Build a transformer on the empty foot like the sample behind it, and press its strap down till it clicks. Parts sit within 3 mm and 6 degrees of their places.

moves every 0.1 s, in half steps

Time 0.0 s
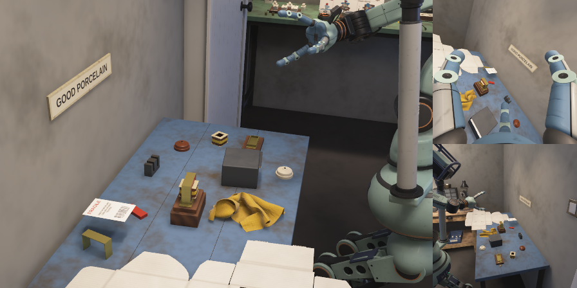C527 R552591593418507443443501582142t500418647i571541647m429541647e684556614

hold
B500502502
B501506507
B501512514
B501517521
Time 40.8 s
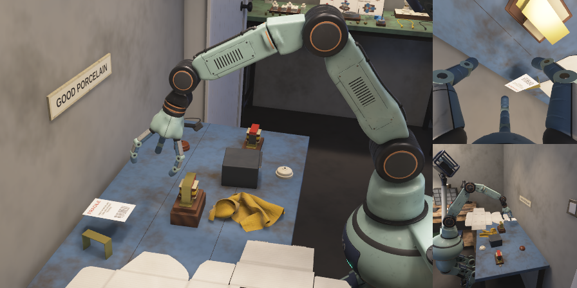C527 R461663548468595498499498400103t500441646i551530647m449530647e563569544

R433508398503480505500
R435510398500480506500
R435512398500480506500
R432516399500480506500
R434522400500480506500
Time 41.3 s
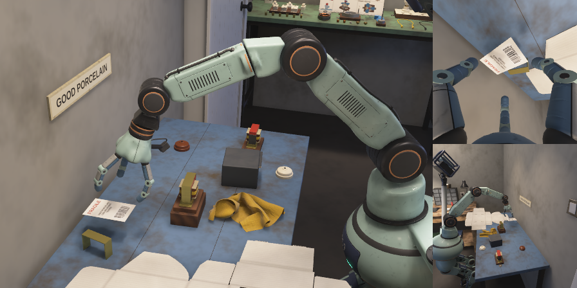C527 R443666519465593493518499402103t500441646i551530647m449530647e549581535

R436528401500480506500
R439536406501480504500
R442548413501482504500
R456556435500488506500
R470556456499492504500
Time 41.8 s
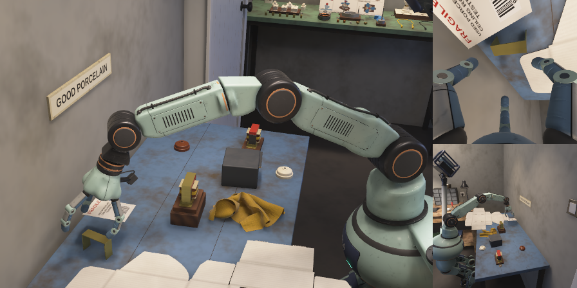C527 R429678496463592489533502406103t500441646i551530647m449530647e536603524

R484548478
R492536491499498502500
R499518497
hold
hold
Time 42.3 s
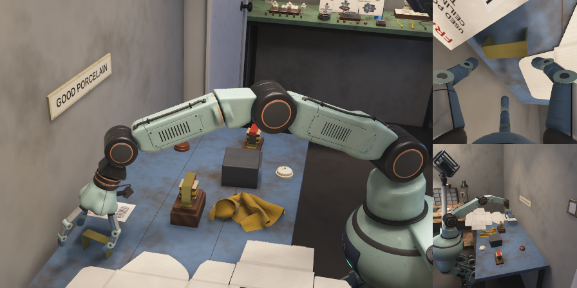C527 R427684494462592488534501406103t500441646i551530647m449530647e533609522

hold
R502506507
R503512509
R502518507
R501520503
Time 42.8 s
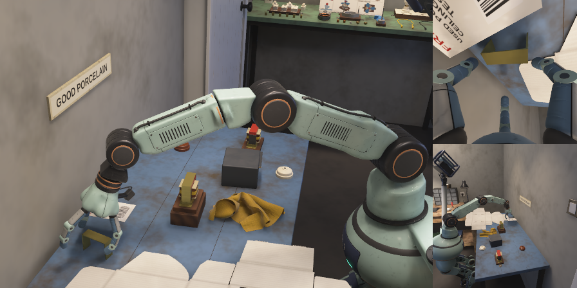C527 R428687496462592487534501406103t500441646i551530647m449530647e533609523

R500516500
R501510498
R505506497
R510502495
R518500491
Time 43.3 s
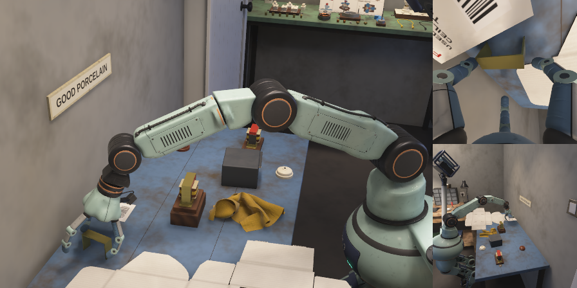C527 R429689495462592488534501406103t500441646i551530647m449530647e533608523

R523500487
R528500486
R528498484
R528500486
R525500487
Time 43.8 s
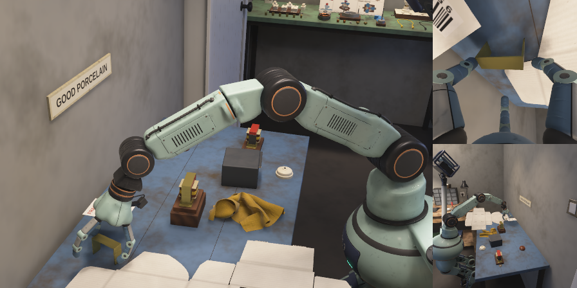C527 R437689491462592488534501406103t500440646i551530647m449530647e538601521

R520500490
R513498492
R504496499
R497488503
R495478503
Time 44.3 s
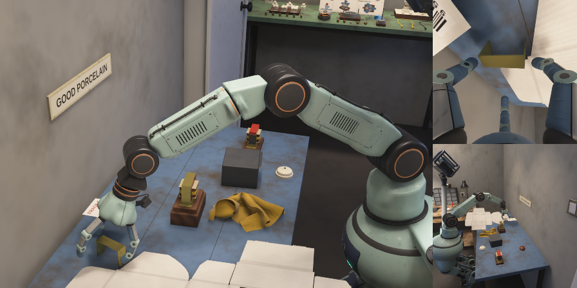C527 R439687490462592488534501406103t500440646i551530647m449530647e539598521

R497474501
R500482500
R500494500
hold
hold
R501496504496494494500
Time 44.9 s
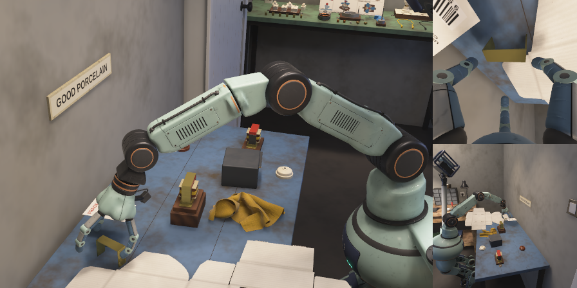C527 R438684490462592488534501406103t500440646i551530647m449530647e540597521

R501492509493490489500
R500488513489484482500
R500484513486480478500
R501488511489484482500
R501492509492488487500
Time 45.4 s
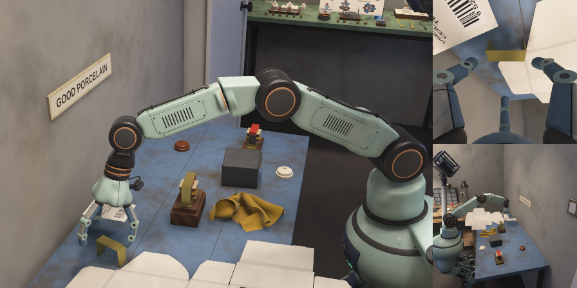C527 R439681493479595475546487412103t500440646i552530647m449530647e535603525

hold
hold
R500498500
hold
R500502500t500502500m501500500
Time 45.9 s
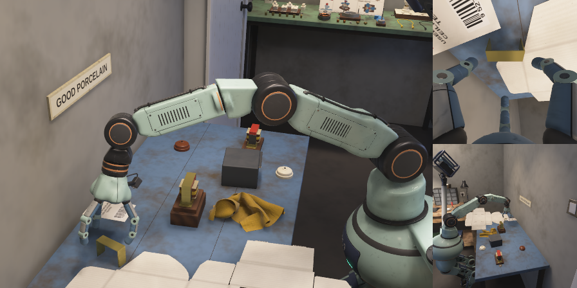C527 R439681493483595472548484414103t500440646i552530647m449530647e534606526

R500510500t500505500i495497500m505497500
R500518500t500502500i498499500m502499500
R500528500t500503500i496497500m504497500
R500534500t500499500i501500500m499501500
R500530500
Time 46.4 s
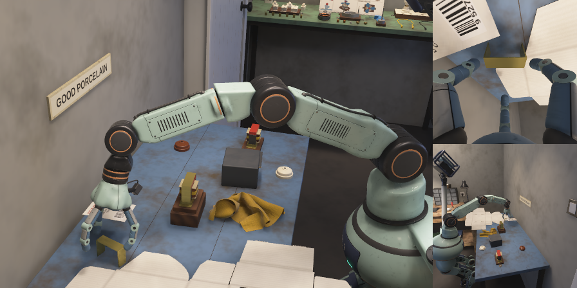C527 R439686493483595472548484414095t500444646i548528647m452528647e533607526

R500520500m498501500
R500510500
hold
hold
hold
Rt500513500i490494500m510494500
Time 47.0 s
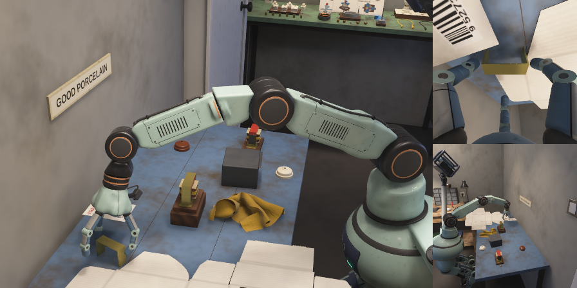C527 R439689493483595472548484414098t500443646i549528647m451528647e533608526

R500502500
Ri490494500m510494500
R500502500t500499500i500501500m510494500
R500502500i501500500m510494500
R500504500t500499500i500499500m507496500
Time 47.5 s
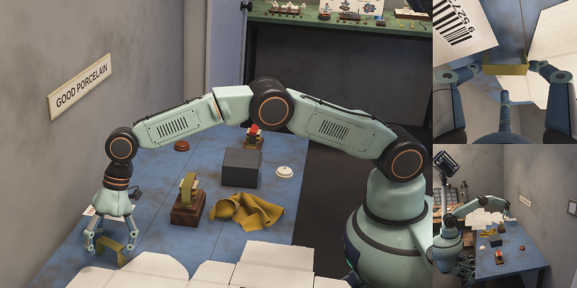C527 R439690493483595473548484414077t500451647i543526647m466519647e533608526

Rt500505499i495496499m502499499
R500502500t500509499i490493499m504498498
R500502500t500511499i487492498m506497498
hold
Rt500511499i488489498m506497499
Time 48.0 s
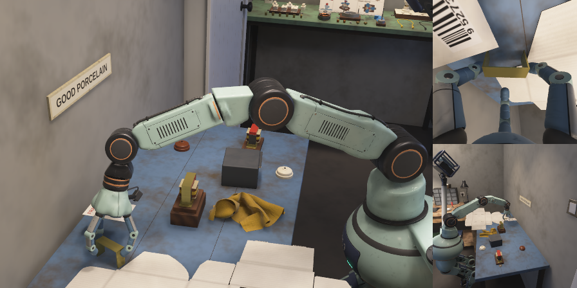C527 R439690493483595473548484414068t500454646i539527646m473516645e533609526

Ri489487498
R500498500
R500482500
R499462502
R504430508500502500500i491486498
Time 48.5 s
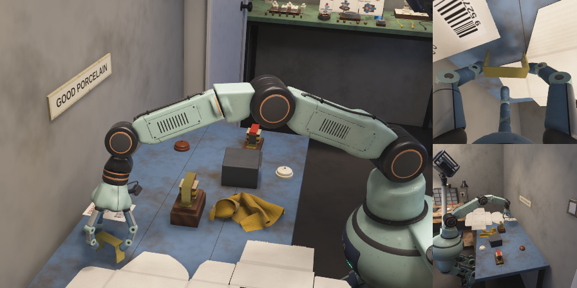C527 R439684493483595473548484414065t500454647i539527646m476514644e533607526

R509404516500504500500
R520392534500508500500
R531394553500510500500
R540412570500514500500
R549430586501518498500
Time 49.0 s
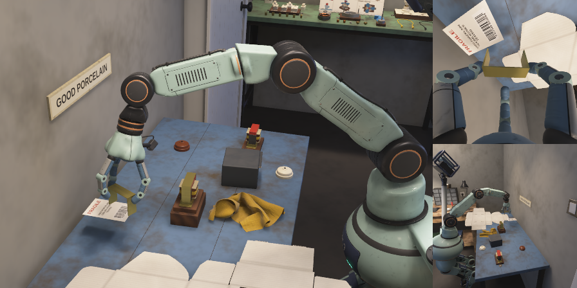C527 R447658507479594474539484409065t500454647i539526646m476514644e544588532

R556452597501520498500
R560466604501522498500t500511498i491485498
R561484607501522498500
R561496607501522498500
R561504607501524498500
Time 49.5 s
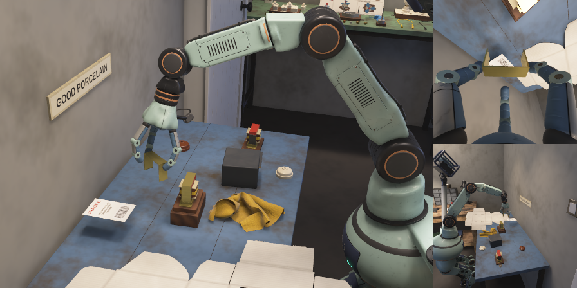C527 R464652537475594479518483403066t500454647i540526647m476514644e561570542

R563508609503524499500
R561510607503522499500
R561512607501522498500
R564514610501524498500
R564512612502524501500
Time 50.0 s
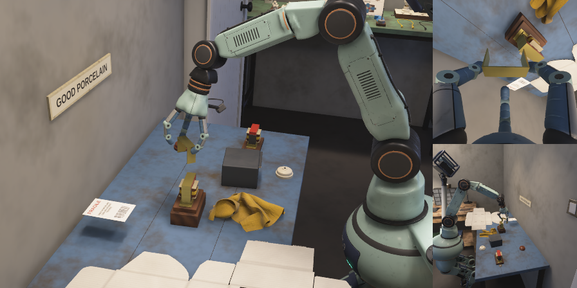C527 R481655567471594485496483401066t500454647i540526647m476514644e574563549

R564512610503522499500
R563512609501522498500
R561514609501524498500
R564514610503524499500
R563512608503522499500
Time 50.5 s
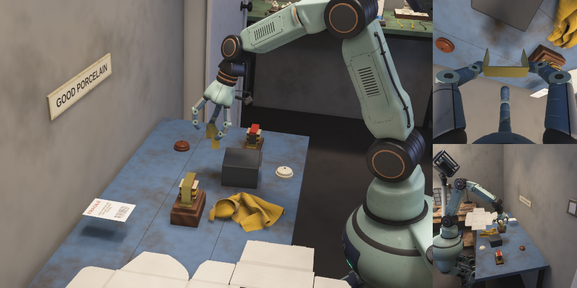C527 R498659597468594492475484405066t500454647i540526647m476514644e579561554

R564512610503524499500
R564514612501524498500
R563514609501522498500
R563514609503524499500
R564516610503524499500i491485498
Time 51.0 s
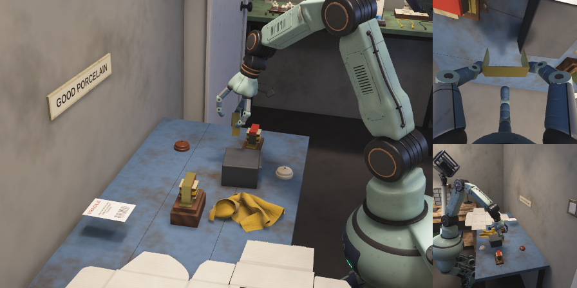C527 R516663628468595500454484413066t500454647i540526647m476514644e581563565

R562518605500522500500
R559518602500522500500
R552518589503520499500
R543518573503516499500
R530518550503510499500
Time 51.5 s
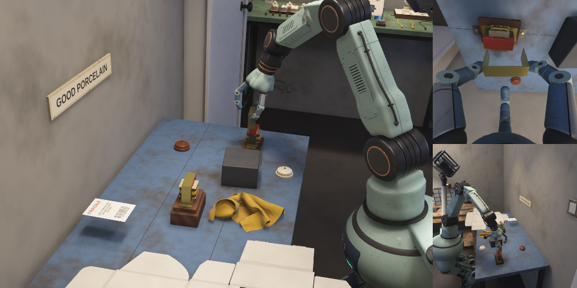C527 R530668653468595505440484422066t500454647i542525647m476514644e582568579

R518516527501506498500
R507508511500504500500
R501502503
hold
hold
R500502500502502501500
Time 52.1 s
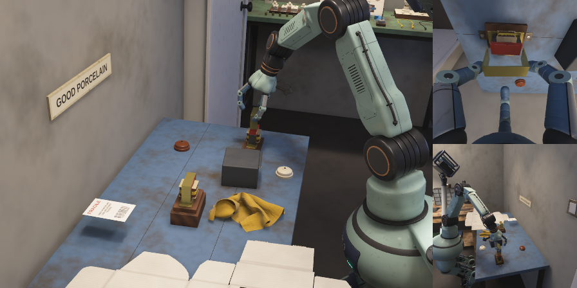C527 R532669655468595506438484423066t500454647i542525647m476514644e582569581

R500506500501506503500
R499510497499506504500
R501512498
R500512500
R500510500
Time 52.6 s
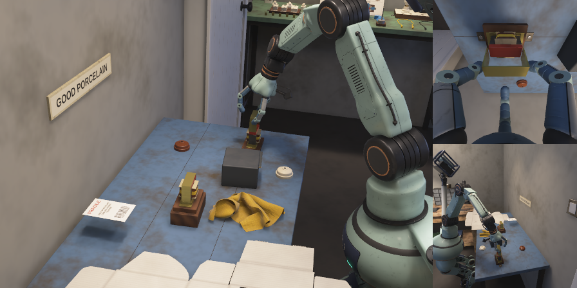C527 R532672655467594507436483425066t500454647i542525647m476514644e581569582

R500510500
R500510500
R500510500
R500510500
R500510500
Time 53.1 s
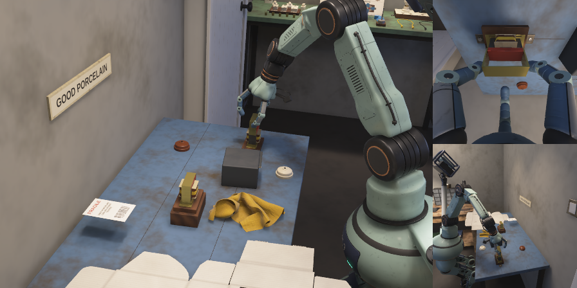C527 R532675655467594507436483425066t500454647i542525647m476514644e581570583

R500512500
R500512500
R500512500
R500510500
R500510500
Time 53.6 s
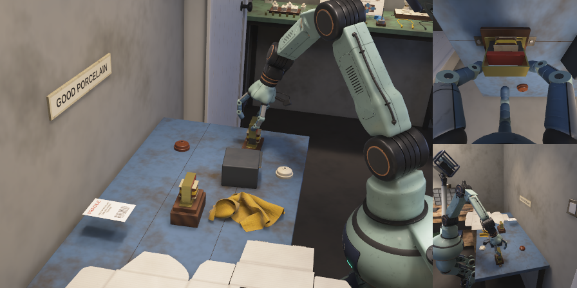C527 R532678655467594507436483425066t500454647i542525647m476514644e580571584

R500510500
R502510501
R502512501
R500512500
R500510500
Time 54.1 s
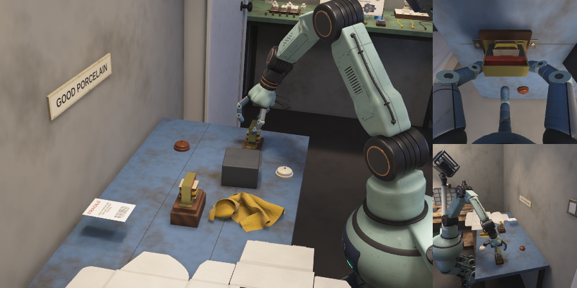C527 R532681655467594507436483425066t500454646i542525647m476514644e579573585

R500510500
R500512500
R500512500
R500510500
hold
hold
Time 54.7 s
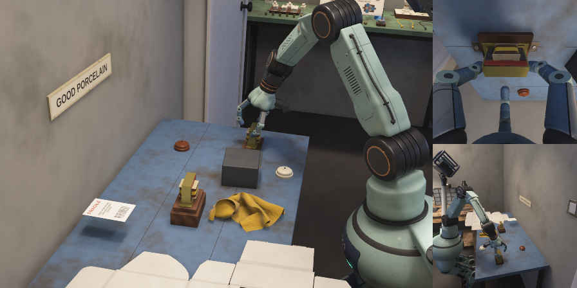C527 R532684655467594507436483425066t500454646i541525647m476514644e579574587

Rt500508499i491491498
R500502500t500503500i497496500
Rt500499500i501500500m499501500
R500500500t500497500i503501500m497502500
R500498500t500495500i505502500m495503500
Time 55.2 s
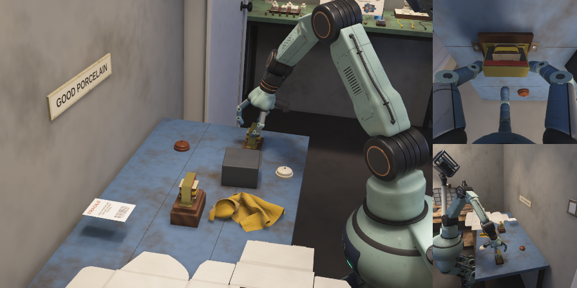C527 R532684655467594507436483425070t500452646i543527647m474515644e579574587

Rt500486500i513505500m478512502
R500492500t500488500m479512502
R500486500t500495500i505501500m482510502
R500482500i498498500m491505500
R500478500t500503500
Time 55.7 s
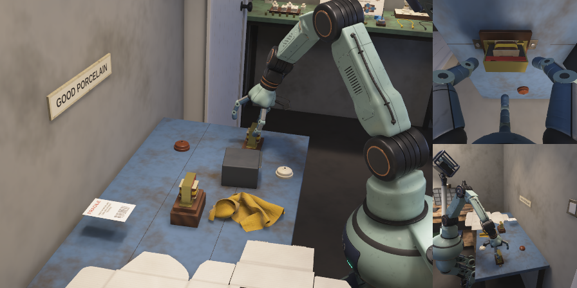C527 R532681655467594507436483425099t500442647i552530647m452528647e579573585

R500480500
R500484500
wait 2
R500500500
hold
Rt500505500i496498499m505497500
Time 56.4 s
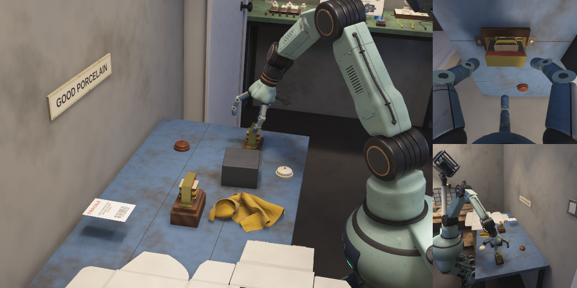C527 R532678655467594507436483425098t500443647i550529647m451528646e580571584

Rt500511500i491495499m511494500
R501500498i490494500m511494500
Rt500508500i489494500m510494500
Rt500511500i489494500m510494500
R502502501500502500500t500511500i490494500m504497500
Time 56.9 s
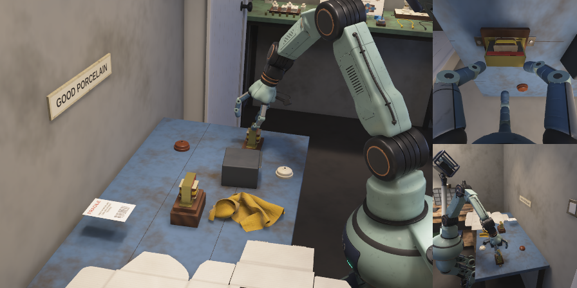C527 R532678655467594507436483425070t500456647i537522647m464521647e580571584

Rt500505500i496498500m504497500
R503500499t500504500i496498500m503498500
Rt500508498i490494497m512493497
Rt500503500i498499500m502499500
R502502501t500510497i488493496m512493496
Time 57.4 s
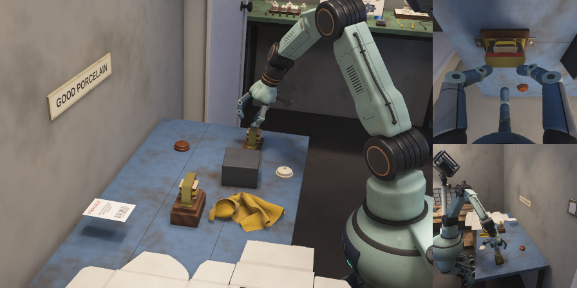C527 R532678655467594507435483426047t500468646i527516645m473515645e580571584

R503502499500502500500t500497501i503502501m496502501
Rt500497501
R500504500
R500508500m497502501
R500512500
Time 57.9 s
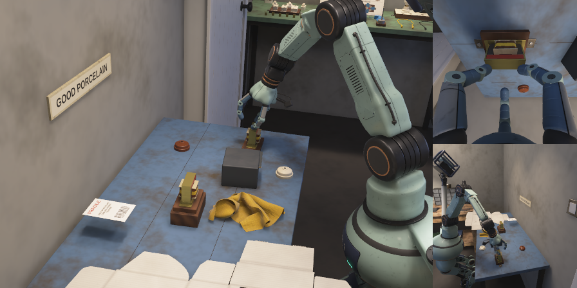C527 R533679655467594508435483426053t500465647i529517646m470517646e580571584

R500514500
R501516498
R499522497
R499526497i502499501
R499530497t500498501
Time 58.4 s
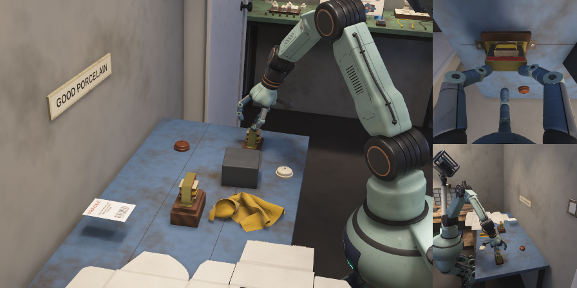C527 R533680655467594509435484426052t500467645i529519645m470517646e580572584

hold
Rt500496502i503497502
Ri503497503
Ri504496503
Rt500488502i511500503m494504500
R499520497t500473501i524507502m484510500
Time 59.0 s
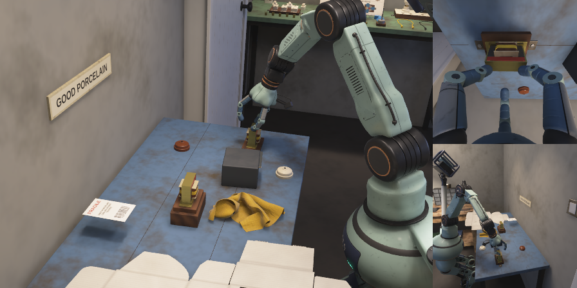C527 R533680655467594509435484426053t500466646i528519646m469518646e580572584

R498506499t500456498i539516499m474515500
R500484500t500439493i556527494m468518500
R503462499t500456494i559530487m472516500
R505432491t500488500i527516493m482510499
R510418482t500505504i497501502
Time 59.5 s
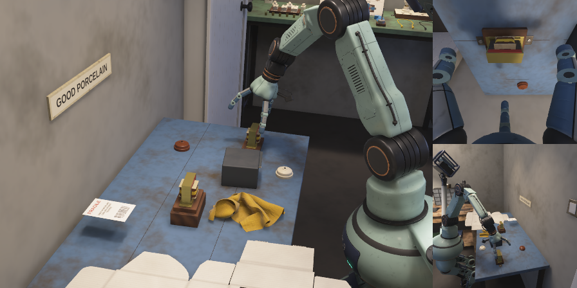C527 R533672654467594507435483426142t500408642i587547638m431540647e582568581

R521424463t500509505i485495508
R533440446501500498500t500506502i487495506
R540464437503498499500t500503501
R540482437
R531492451
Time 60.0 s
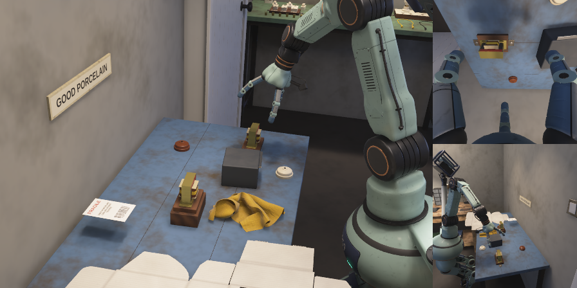C527 R542658640467594509435484426142t500418647i571541647m429541647e590559563

R519496468
R509500486499500497500
hold
hold
hold
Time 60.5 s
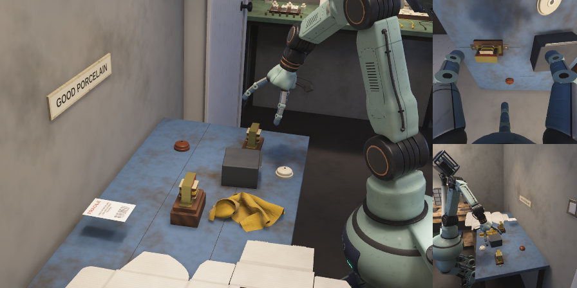C527 R545658636468594509435485426142t500418647i571541647m429541647e592557559

hold
hold
hold
hold
hold
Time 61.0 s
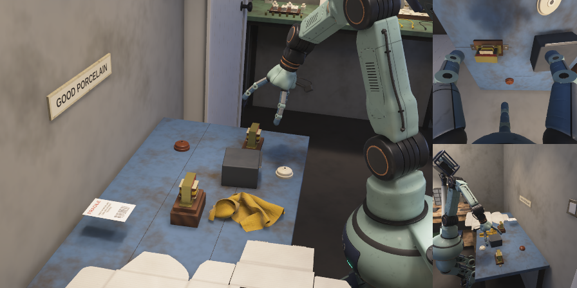C527 R545658636468594509435485426142t500418647i571541647m429541647e592557559

hold
hold
hold
hold
hold
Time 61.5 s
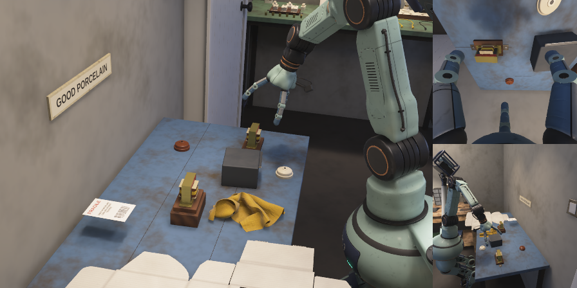C527 R545658636468594509435485426142t500418647i571541647m429541647e592557559

done
